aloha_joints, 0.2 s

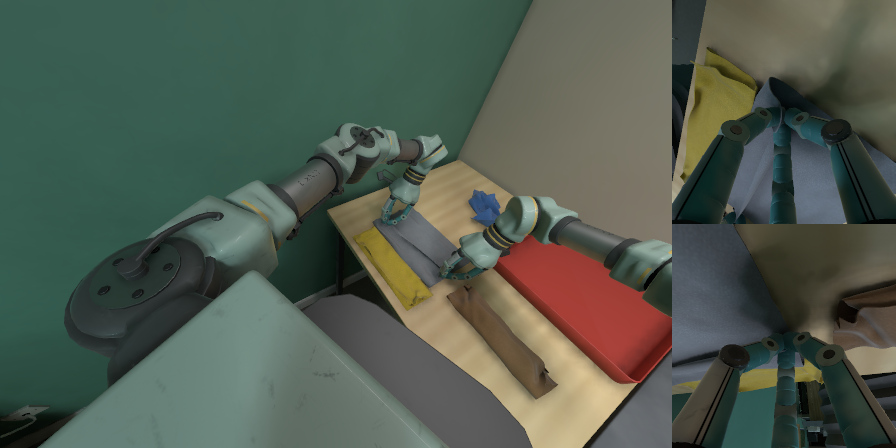R joints 86 11 -111 67 -83 80 4, 507 0 25, -30 25 -92, -91 -36 20, 0, tips 0 -6 148, 6 2 148, -6 6 149. L joints 84 14 -115 39 -107 114 22, 567 228 28, -39 12 -91, 75 62 -24, 2, tips 0 9 148, 8 -4 149, -7 -6 149. Torso joints 361. Base. Camera 87 50 590, 49 41 -77, 64 -77 0
[1.474, 0.236, -2.009, 0.674, -1.875, 1.985, 0.390, 0.02, 0.000, 0.009, 0.148, 0.008, -0.004, 0.149, -0.007, -0.006, 0.149, 1.496, 0.190, -1.942, 1.168, -1.448, 1.390, 0.078, 0.00, 0.000, -0.006, 0.148, 0.006, 0.002, 0.148, -0.006, 0.006, 0.149, 0.361, 0.000, 0.000, 0.000]

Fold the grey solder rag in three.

[1.474, 0.236, -2.010, 0.674, -1.877, 1.985, 0.389, 0.00, 0.000, 0.011, 0.145, 0.008, -0.005, 0.145, -0.008, -0.005, 0.144, 1.497, 0.191, -1.942, 1.168, -1.449, 1.389, 0.077, 0.00, 0.000, -0.011, 0.146, 0.007, 0.004, 0.145, -0.008, 0.005, 0.145, 0.361, 0.000, 0.000, 0.000]
